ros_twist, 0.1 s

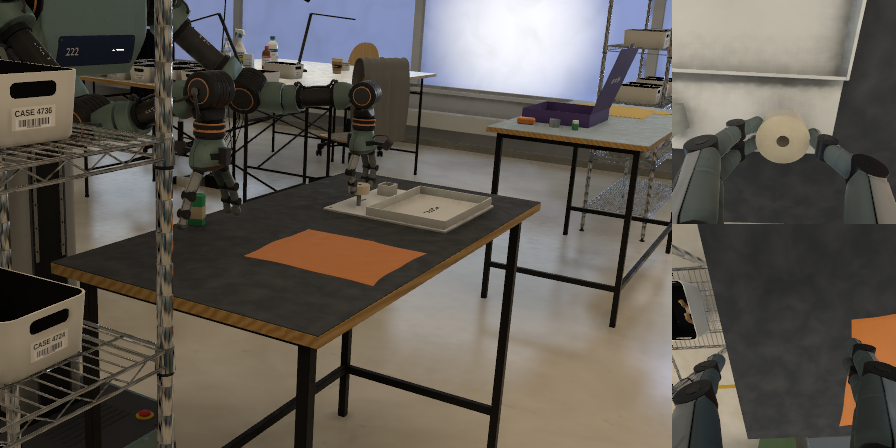R 595 -176 122, 0 0 -100, 0 100 0, 126, tips 0 -75 146, 12 74 147, -12 74 147. L 562 479 61, 0 0 -100, 0 -100 0, 46, tips 0 32 145, 12 -30 146, -12 -32 146. Base. Camera 1578 -1388 533, -48 83 -26, 86 51 5

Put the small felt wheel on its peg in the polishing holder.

right_twist: {linear: {x: 0.000, y: 0.000, z: 0.000}, angular: {x: 0.00, y: 0.00, z: 0.00}}
right_gripper: {position: 0.126}
right_thumb: {thumb_x: 0.000, thumb_y: 0.000, thumb_z: 0.000}
right_index: {index_x: 0.000, index_y: 0.000, index_z: 0.000}
right_middle: {middle_x: 0.000, middle_y: 0.000, middle_z: 0.000}
left_twist: {linear: {x: -0.001, y: 0.002, z: -0.070}, angular: {x: 0.00, y: 0.00, z: 0.00}}
left_gripper: {position: 0.031}
left_thumb: {thumb_x: 0.000, thumb_y: 0.000, thumb_z: 0.000}
left_index: {index_x: 0.000, index_y: 0.000, index_z: 0.000}
left_middle: {middle_x: 0.000, middle_y: 0.000, middle_z: 0.000}
cmd_vel: {linear: {x: 0.000, y: 0.000}, angular: {z: 0.00}}
